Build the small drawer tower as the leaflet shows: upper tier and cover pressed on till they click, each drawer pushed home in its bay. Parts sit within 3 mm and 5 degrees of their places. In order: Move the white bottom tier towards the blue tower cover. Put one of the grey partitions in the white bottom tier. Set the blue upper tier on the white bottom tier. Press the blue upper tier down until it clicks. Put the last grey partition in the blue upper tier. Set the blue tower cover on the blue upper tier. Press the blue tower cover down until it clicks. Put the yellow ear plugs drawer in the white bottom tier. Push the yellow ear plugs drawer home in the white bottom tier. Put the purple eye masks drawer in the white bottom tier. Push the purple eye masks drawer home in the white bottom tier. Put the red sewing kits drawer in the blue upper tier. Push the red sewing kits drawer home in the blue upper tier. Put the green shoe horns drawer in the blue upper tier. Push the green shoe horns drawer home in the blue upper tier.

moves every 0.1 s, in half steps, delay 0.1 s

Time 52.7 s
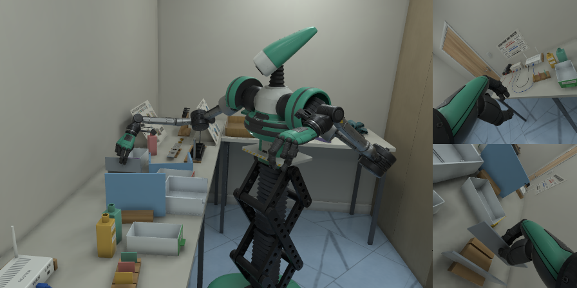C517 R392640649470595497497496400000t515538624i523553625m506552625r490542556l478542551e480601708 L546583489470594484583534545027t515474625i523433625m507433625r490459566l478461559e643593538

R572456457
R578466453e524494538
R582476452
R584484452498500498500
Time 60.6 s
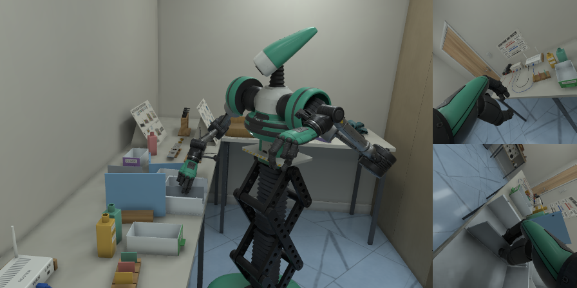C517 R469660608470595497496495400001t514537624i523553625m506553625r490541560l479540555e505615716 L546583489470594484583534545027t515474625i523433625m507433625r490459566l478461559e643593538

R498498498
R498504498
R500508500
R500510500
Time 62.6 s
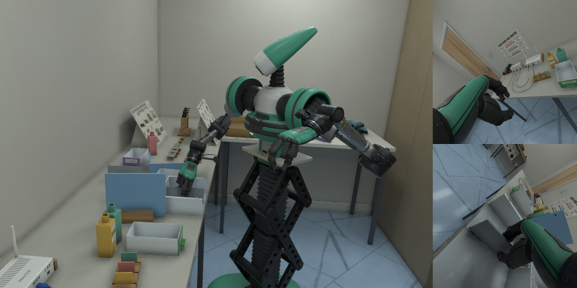C517 R469662608470595497496495400019t515529624i523563625m506564625r490541563l479539558e505615715 L546583489470594484583534545027t515474625i523433625m507433625r490459566l478461559e643593538

Ri500501500r500500502l500500502
R500498500r500500502
Rl500500501
Rr500499501
R500494500r500499501
R500486500
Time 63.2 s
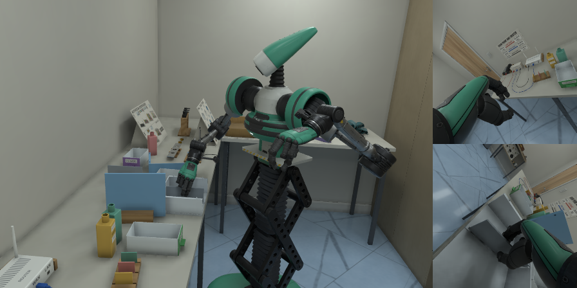C517 R469661608470595497496495400020t515529624i523564625m506564625r490541565l479539559e505615715 L546583489470594484583534545027t515474625i523433625m507433625r490459566l478461559e643593538

R500468500
R500448500
R496432504502494500500t500494500i500506500m500506500
R491422509502486500500t500492500i500508500m500508500
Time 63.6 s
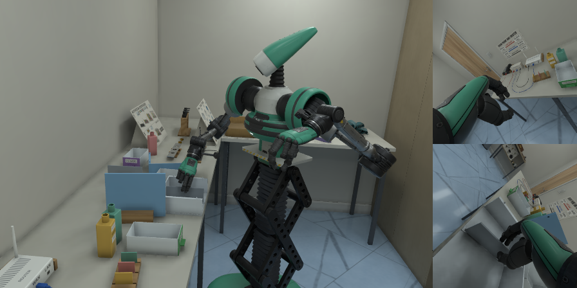C517 R469651608470595496498495400023t515528624i523565625m506566625r490540566l479539559e501613716 L546583489470594484583534545027t515474625i523433625m507433625r490459566l478461559e643593538

R484424518504480498500e459456516
R476434526504474498500t500497500
R473446531504468498500
R471458535506466497500
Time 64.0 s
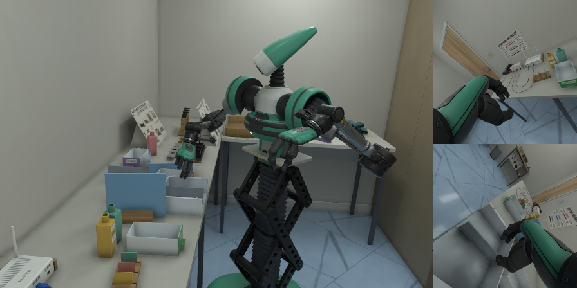C517 R466638613471595494514498401035t515521624i524572625m506572625r490540566l479539559e493601721 L546583489470594484583534545027t515474625i523433625m507433625r490459566l478461559e643593538

R469466537506466499500
R469474537506466499500
R471480537504466500500
R471482537504466500500
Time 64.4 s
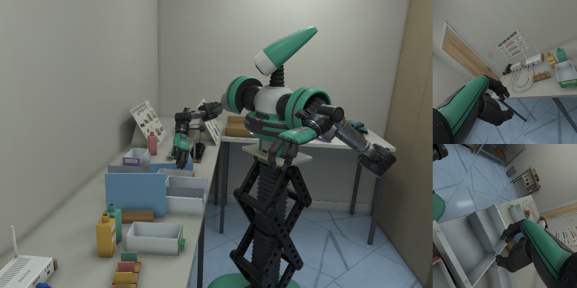C517 R459631621473596490542502409036t515521624i524572625m506572625r490540566l479539559e489591725 L546583489470594484583534545027t515474625i523433625m507433625r490459566l478461559e643593538

R471486537506466499500
R471488537506466501500
R473490537506466501500
R473492535506466501500
